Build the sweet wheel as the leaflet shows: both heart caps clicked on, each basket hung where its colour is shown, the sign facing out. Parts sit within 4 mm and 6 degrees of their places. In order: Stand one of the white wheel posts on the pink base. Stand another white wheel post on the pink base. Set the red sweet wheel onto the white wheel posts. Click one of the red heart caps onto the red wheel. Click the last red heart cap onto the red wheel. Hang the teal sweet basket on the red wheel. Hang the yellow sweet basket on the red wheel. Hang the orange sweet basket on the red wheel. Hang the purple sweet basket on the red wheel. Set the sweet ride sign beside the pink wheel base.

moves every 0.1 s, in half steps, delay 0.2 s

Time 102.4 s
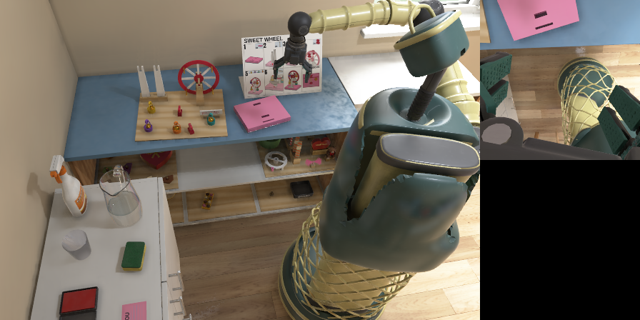C550 R557725551500600500599500485112e677663567

hold
R500496500
R500488500e500488500
R500476500e500474500
R500464500e500464500
R500456498e500460500
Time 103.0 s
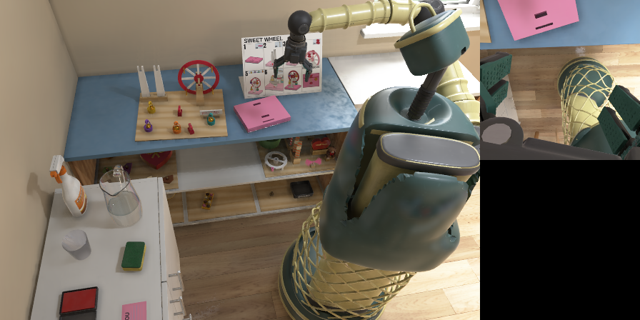C550 R557722551500600500599500485112e677660567

R500448500e500454498
R500450500e500454498
R500456500e500458500
R500460500e500460500
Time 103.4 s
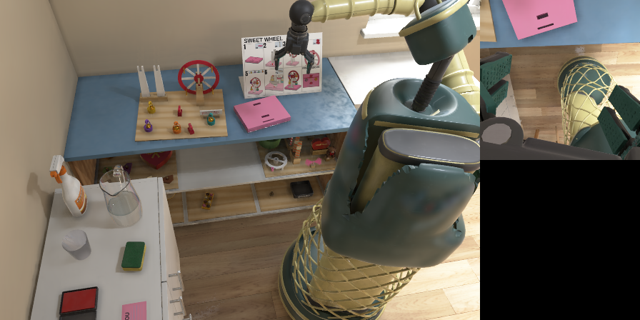C550 R557711551500600500599500485112e677651567

R500462500e500462500
R500462498e500462500
R500462498e500462500
R500460500e500460500
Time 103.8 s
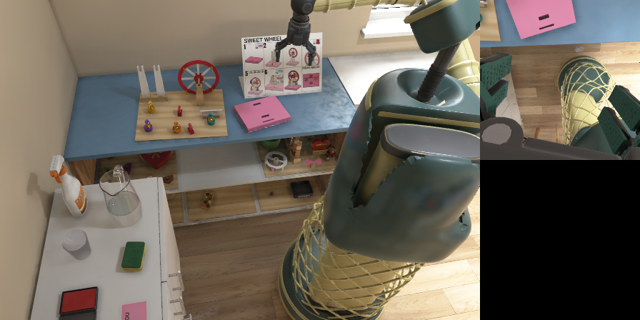C550 R557702551500600500599500485112e677642567

R500460500e500460500
R500462500e500462500
R500464500e500464500
R500464500e500464500
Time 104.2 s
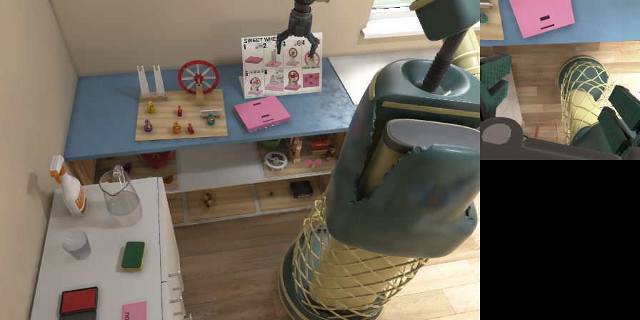C550 R557694551500600500599500485112e677633567

R500462500e500462500
R498462500e500462500
R498464500e500462500
R500468500e500464502
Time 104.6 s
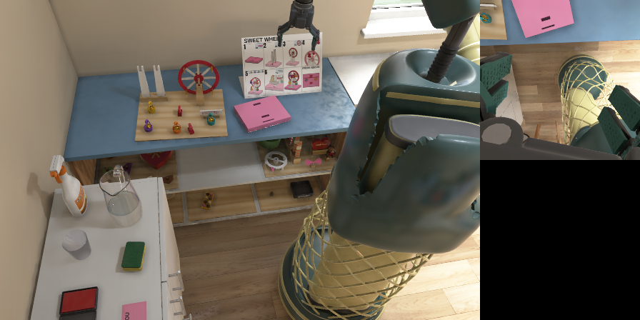C550 R557685551499600500599500485112e677625567

R500472500e500466504
R500482500e500478502
hold
hold
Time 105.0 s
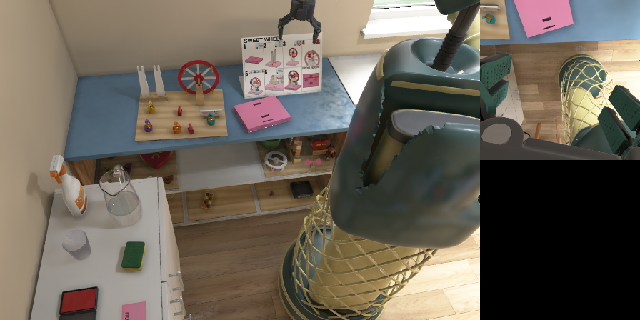C550 R557680551499600500599501485112e677618568

hold
hold
R500500498
B500500502
B500500506
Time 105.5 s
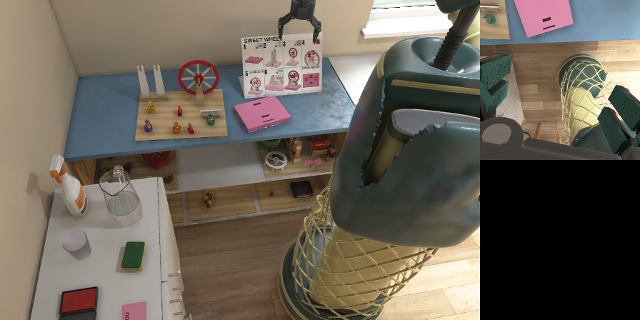C550 R557680551500600500599500485112e677618567

B500500512
B500500518
B500500523
B500500528
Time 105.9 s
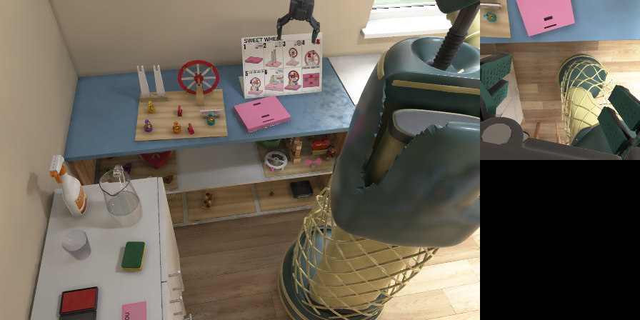C550 R554680549499600500599501487112e672618569

B500500533
R498498498 B500500538
B500500543
B500500548
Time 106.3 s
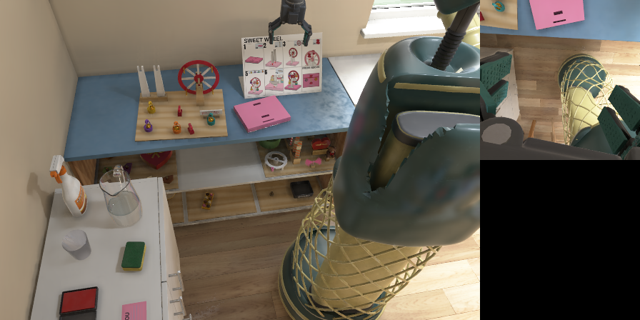C550 R545680541500600500600500496112e660618572

B500500552
B500500556
B500500560
B500500564
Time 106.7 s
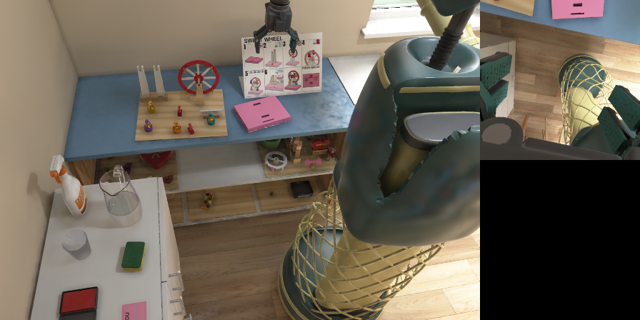C550 R531680526500600500599500512112e639618574

R498500498 B500500568
B500500570
B500500574
B500500576
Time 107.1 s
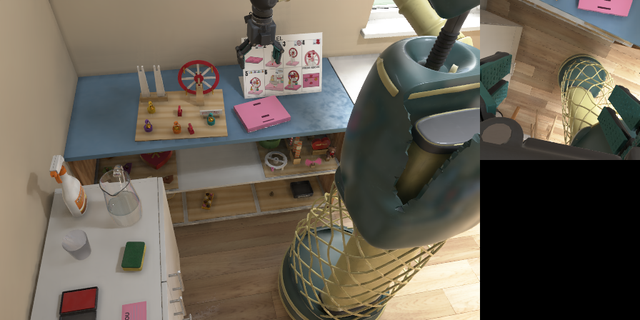C550 R516680503500600500595500531112e611618571

B500500578
B500500580
B500500582
B500500584
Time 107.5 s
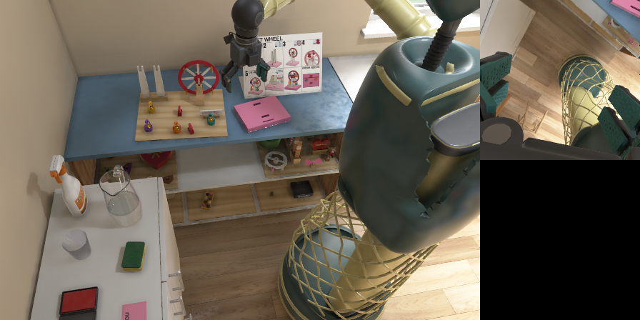C550 R505680473500600500585500553112e582618562

B500500584
B500500585
B500500585
B500500585
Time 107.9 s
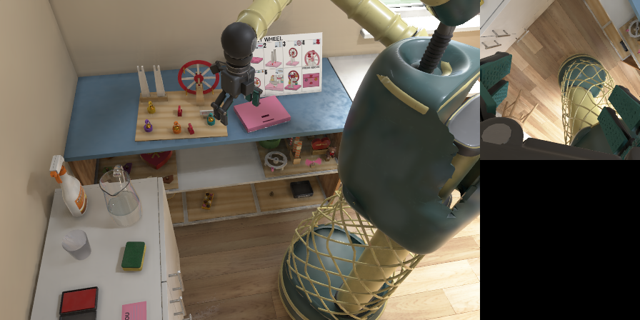C550 R502680439500600500569500573112e553618544

B500500585
B500500583
B500500582
B500500581
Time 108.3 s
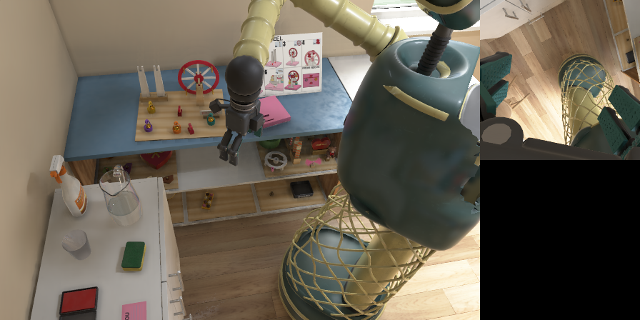C550 R507680404500600500548500588112e529618519

B500500579
B500500576
B500500574
B500500572
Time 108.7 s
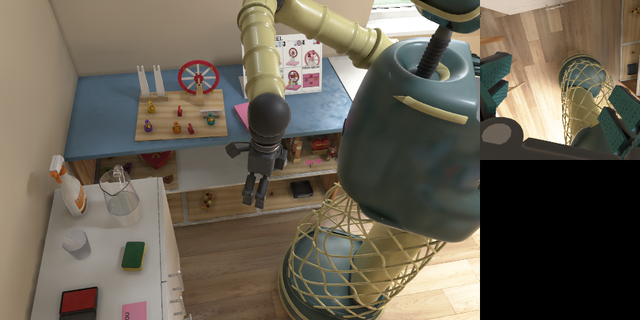C550 R520680374500600500525500597112e514618491

B500500569
B500500565
B500500561
B500500557
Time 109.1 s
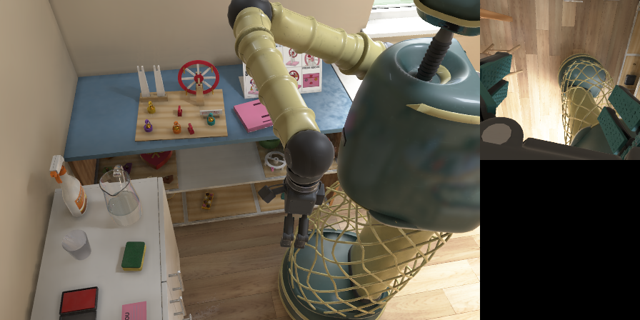C550 R538680351500600500503500600112e506618464

R500500502 B500500553
B500500549
B500500544
B500500540
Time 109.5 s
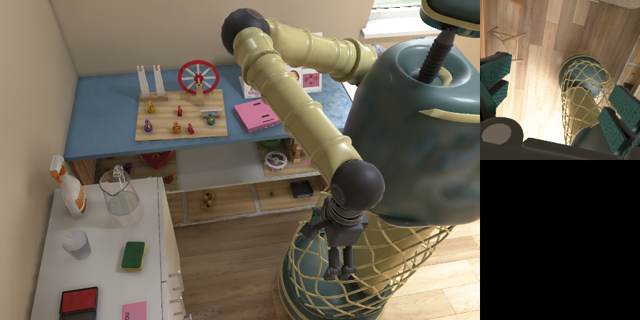C550 R555680335500600500486500599112e504618443

B500500534
B500500529
B500500524
R498500502 B500500519
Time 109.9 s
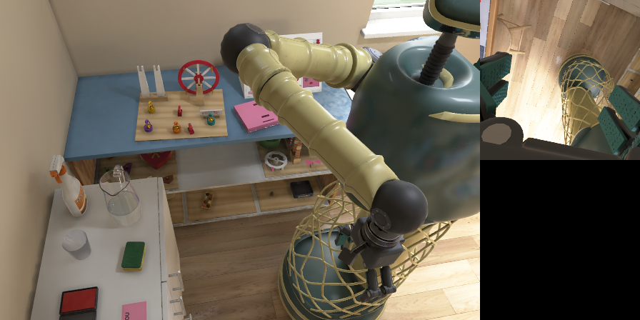C550 R568680327500600500475500597112e505618428

B500500514
B500500508
hold
hold
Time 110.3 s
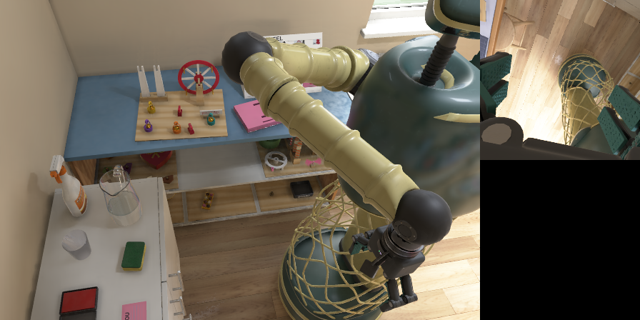C550 R574680323500600500469500595112e506618423

hold
B502500500
B509500500
B518500500
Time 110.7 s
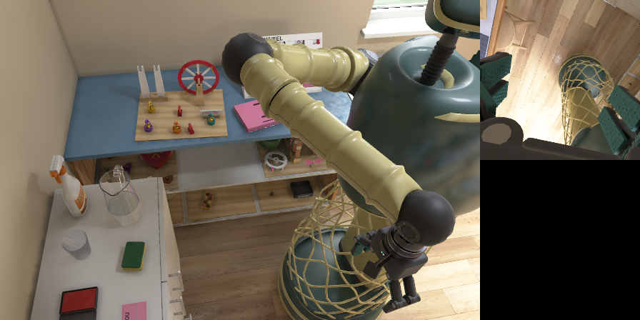C550 R574680323500600500469500595112e505618422

B526500500
B534500500
B542500500
B549500500
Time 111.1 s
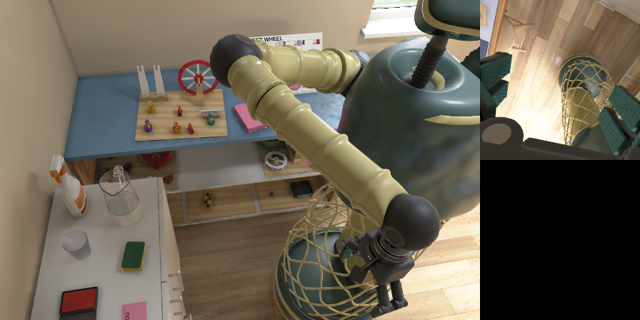C550 R564680320500600500469500595112e495618419

B554500501
B558500501
B562500500
B564500500
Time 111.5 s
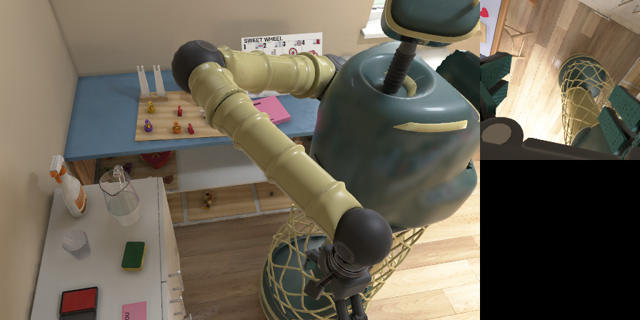C550 R541680313500600500469500595112e473618412

B565500501
B564500501
B562500500
B559500500
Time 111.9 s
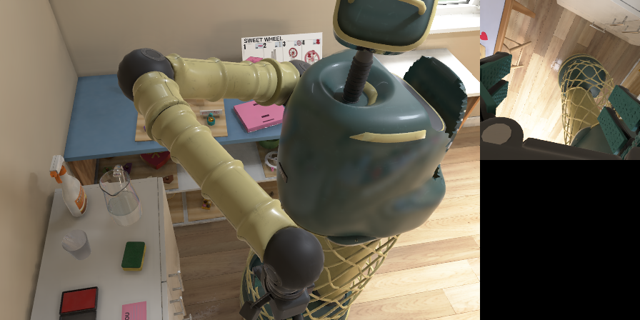C550 R514680304500600500469500595112e446618403

B555500500
B549500500
B542500501
B535500501
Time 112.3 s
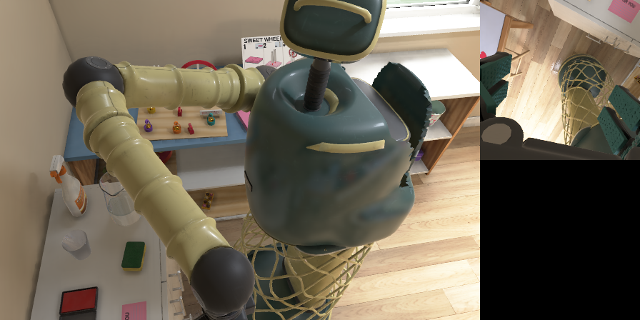C550 R491680296501600500469500595112e423618396

B527500500
B518500500
B509500500
B503500498
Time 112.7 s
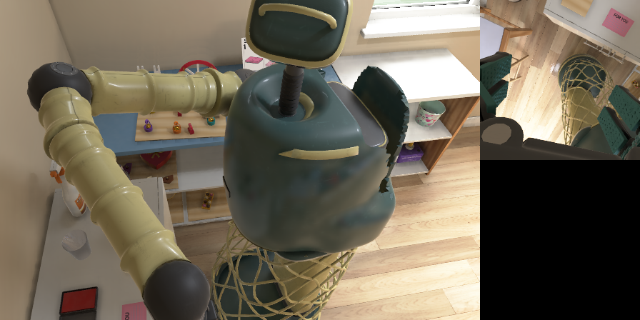C550 R479680292501600500469500595112e411618392

B500500492
B499500484
B499500476
R498500502 B500500469
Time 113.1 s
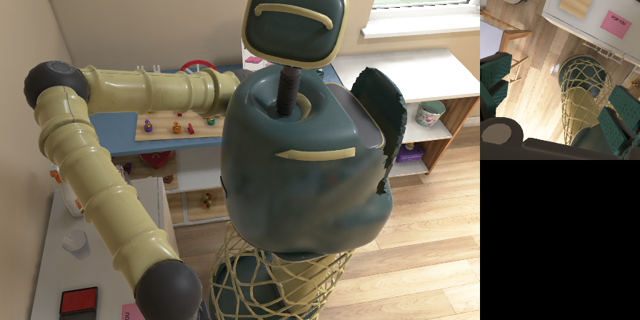C550 R477680294500600500471500596112e410618394

B500500462
B499500454
R500498502 B499500448
B500500443
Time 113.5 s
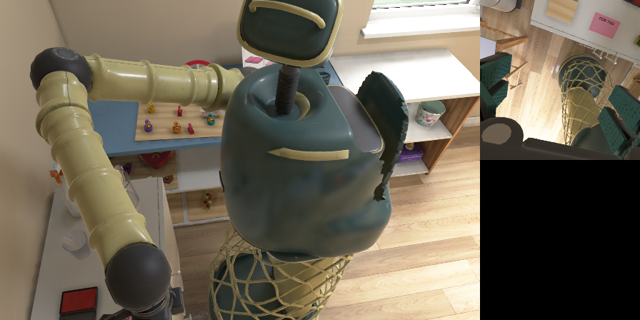C550 R463680302500600500482500598112e409618410

B500500437
B500500432
R500500502 B500500429
B500500425
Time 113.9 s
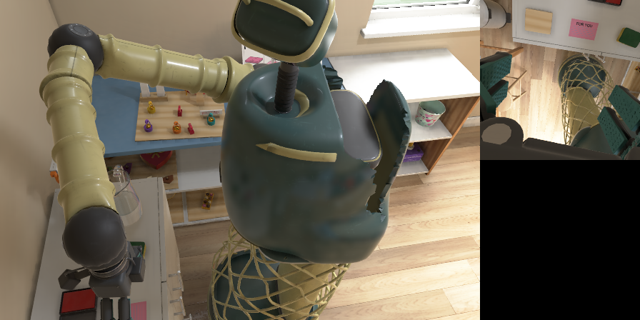C550 R443680319500600500501500600112e411618435

B500500422
B500500420
B500500418
B500500417
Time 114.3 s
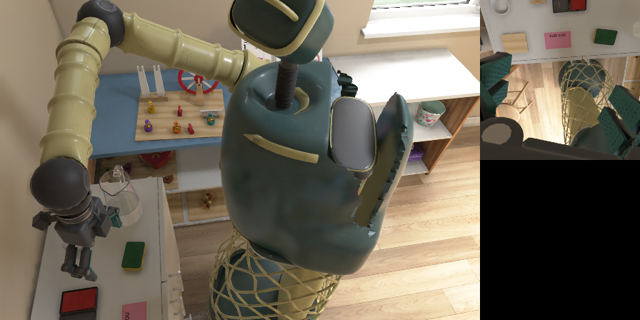C550 R424680345500600499525500597112e420618465

B500500418
B500500420
B500500422
B500500424
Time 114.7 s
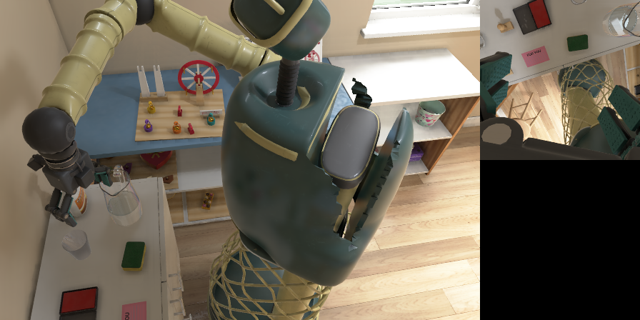C550 R411680376500600499548500588112e437618494

B500500427
B500500431
B500500436
R500500498 B500500442
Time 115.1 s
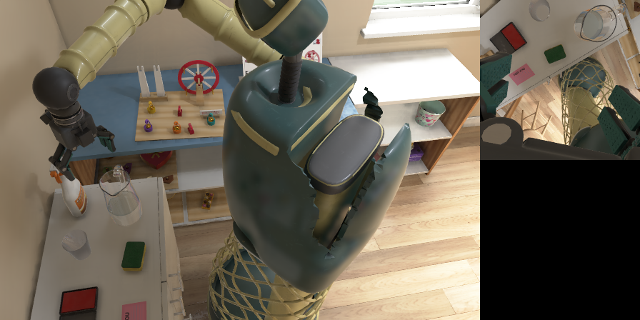C550 R406680406500600499567500574112e458618515

B500500447
B500500453
B500500460
R500500498 B500500468
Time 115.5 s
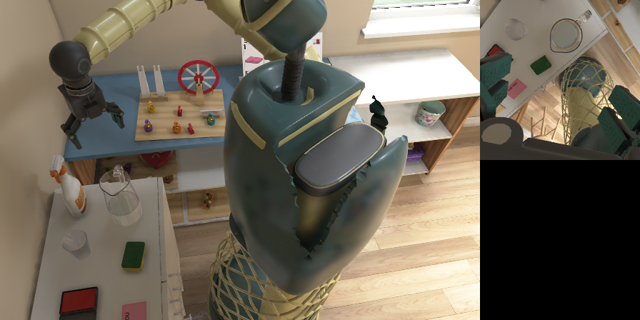C550 R407680428500600499578501562112e476618527

B500500475
B500500483
R498500498 B500500491
hold
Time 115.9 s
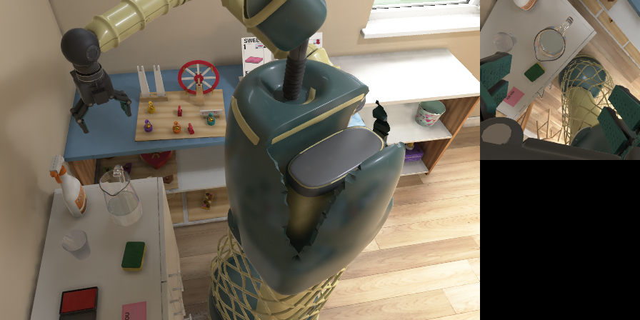C550 R409680438500600499583501556112e485618532

hold
hold
hold
R500498518500504500500
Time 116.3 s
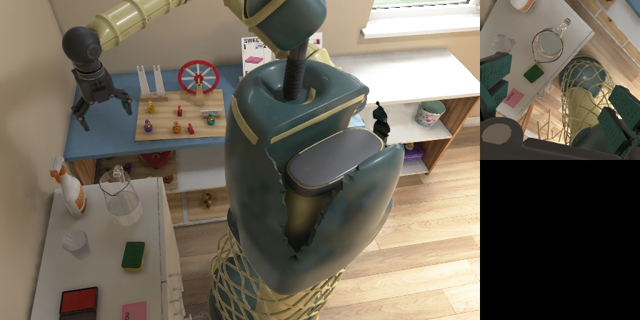C550 R409680439500600500583500556112e486618532

R499498542500508500500
R500508570500514500500
R502520593500520500491
R501526603500524500500
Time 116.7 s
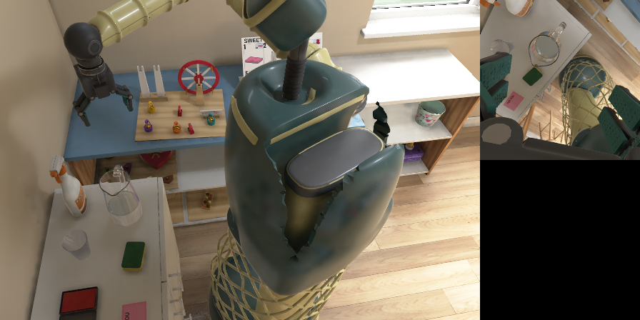C550 R409680447500600500586500550112e490619537

R499530604500526500484
R499532602500530500500
R499534602500534500491
R501534601502536500500
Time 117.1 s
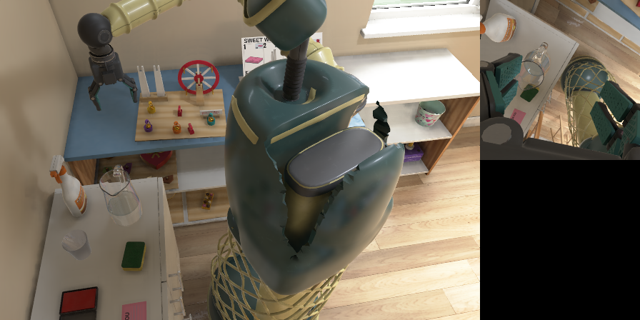C550 R408687470500600499595501532095e500623549

R501534601502536500492
R500532597502536500500
R500534597500538500492
R499536599500538500500
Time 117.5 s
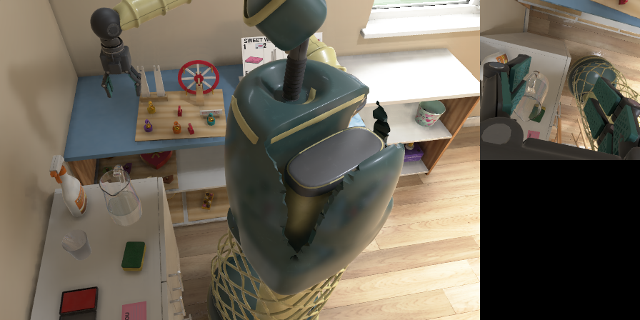C550 R408695492500600500600500504079e509626557

R499536600502536500492
R499536602502536500500
R499536600502538500492
R501536601502538500500
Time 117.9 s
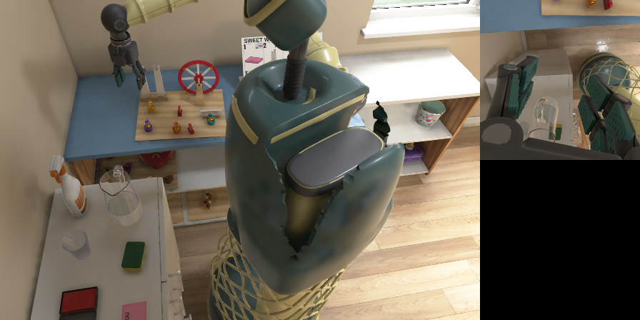C550 R408703515500600499597500476064e517630564

R501536601500536500492
R499534600500538500500
R499536599502538500492
R499536599502538500500
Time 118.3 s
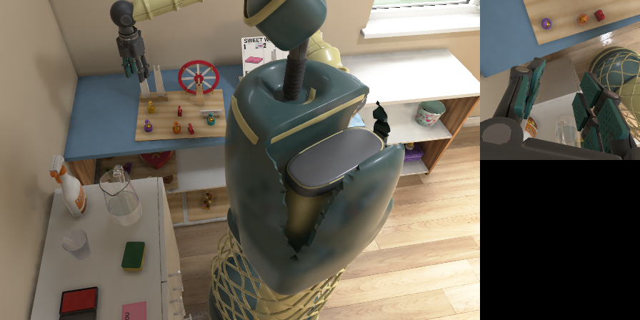C550 R408711537500600499586499449048e523635569

R499536600502538500494
R499536600502536500500
R499538600502536502500
R499536599502538502500
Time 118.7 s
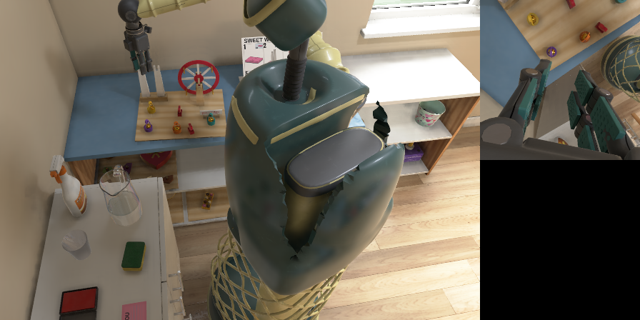C550 R407719560500600499568499426034e525640572

R500534597502538500500
R499534599502538500500
R500536597502536500500
R500542597502536500500
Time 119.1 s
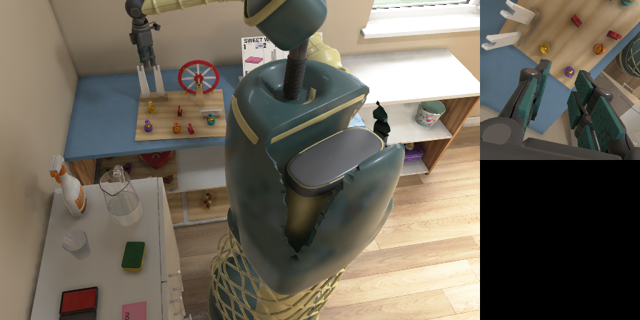C550 R407727582500600499543499410034e525646573

R498546594502534500500
R497550584502528500500
R498550574502524502500
R499544550502516502500
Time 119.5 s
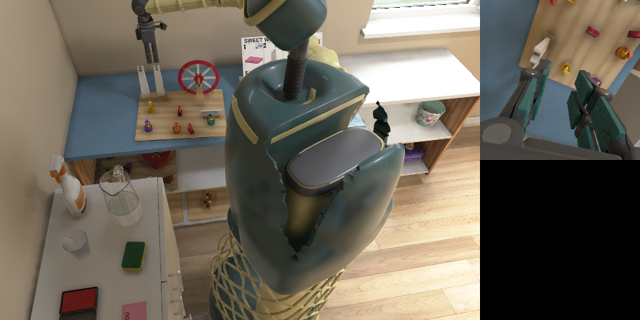C550 R407738603501600499519499402034e521655573

R499536528502508500500
R497522510
R498512500
hold
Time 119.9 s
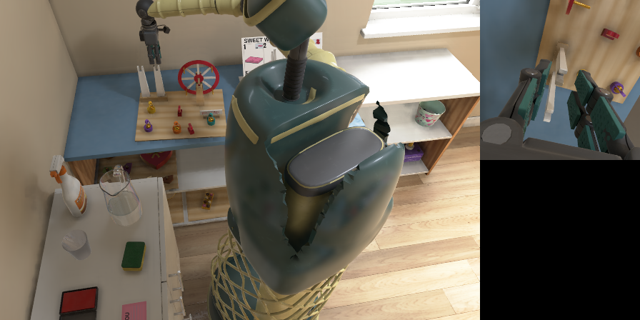C550 R407746611500600499511499401034e518662573

R498500498
hold
hold
R500520498
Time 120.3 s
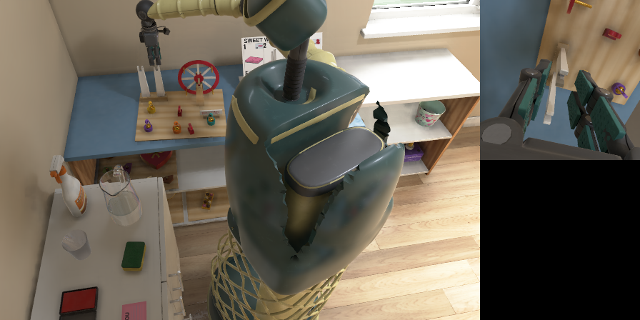C550 R407746610500600500511500401034e518662573

R500538496500502500496
R500548496
R502544500502502500497
R502536500
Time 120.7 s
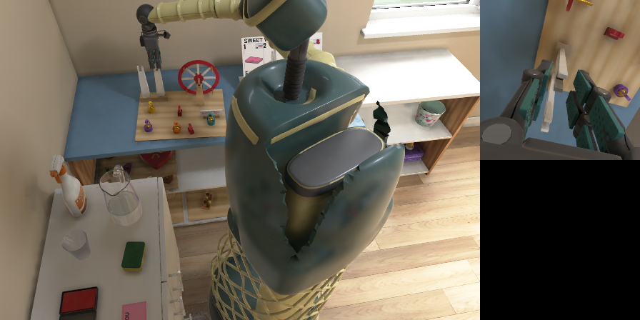C550 R407753610500600500510500401030e517666573

R500526498
R500516498
R500508500
R500502500
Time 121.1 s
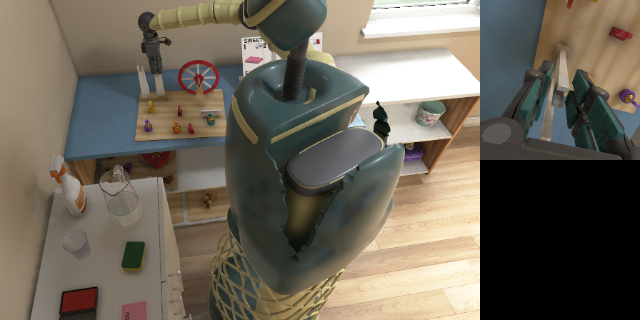C550 R407760610500600500510500400028e517669573

hold
R500500500500500500473
hold
hold
hold
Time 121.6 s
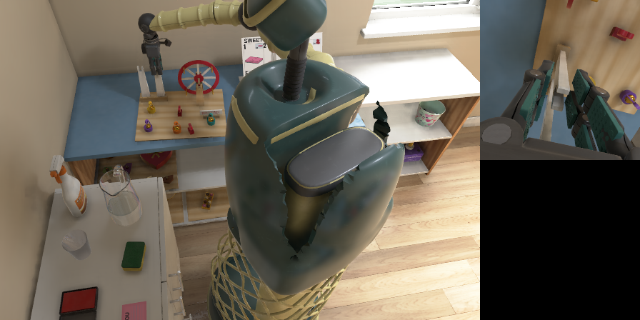C550 R407760610500600500510500400024e517669573

R500496498
R500476498
R502456498
R515454492
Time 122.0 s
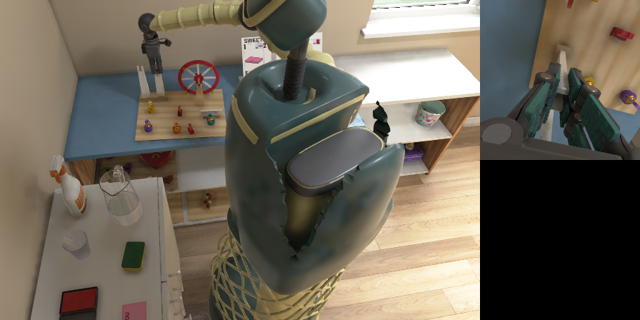C550 R407759610500600500510500400012e517668573

R532462483
R554470470
R575472460
R590478451
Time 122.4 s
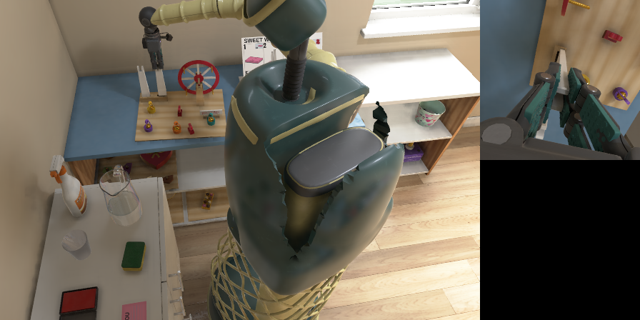C550 R412751607500600501510501400012e527660576

R594482450
R596488450496498500500
R596494452
R601496459496496498500
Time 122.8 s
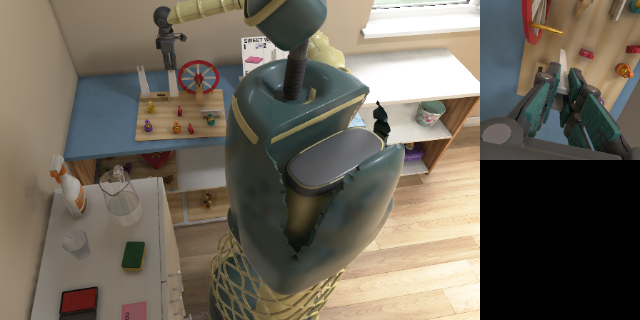C550 R432746597499600502510502401012e549651582

R604496467498494498500
R606498471498492498500e600492507
R605496475498490498500e602494503
R607498479498490498500e603496499
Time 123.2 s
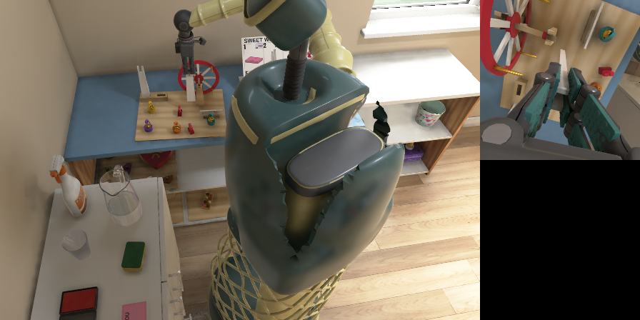C550 R454745589499600501514501401012e571647584

R606498483498488498500
R606500483498488498500
R606500483498488498500
R606500483498486498500
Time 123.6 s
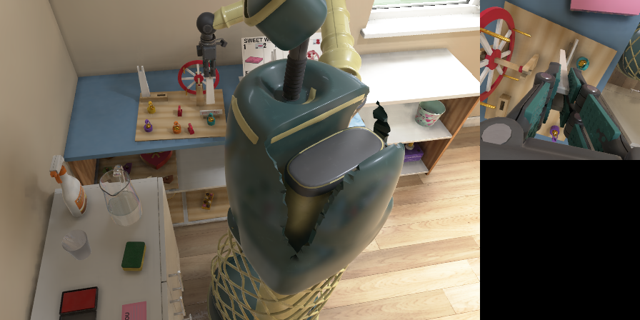C550 R477744585500600501522501403012e594646583

R608500484498486498500
R608500484500488498500
R606502483500488498500e608522467
R604506483498490498500
